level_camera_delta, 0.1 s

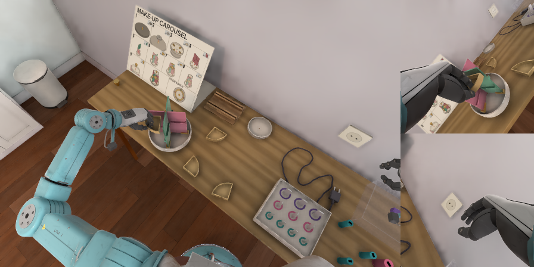R 617 712 240, 7 87 50, 12 -50 86, 18, tips 15 30 124, 24 63 126, 6 63 126. L -196 738 428, 17 97 16, -79 23 -57, 0, tips 16 -39 124, 24 -55 125, 6 -53 125. Base. Camera 923, 1 88 47, 100 -1 0

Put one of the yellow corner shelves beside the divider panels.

R500500500500500500501t500500500i500500500m500500500 L500540501500500500500t501491497i499503499m500504498 B500500500
